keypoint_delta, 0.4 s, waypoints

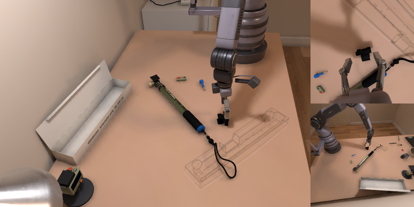R 173 592 606, 12 99 5, -4 6 -100, 56. Camera 1406, -7 67 74, 100 10 0

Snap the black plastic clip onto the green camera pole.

R570514501396490499395486499
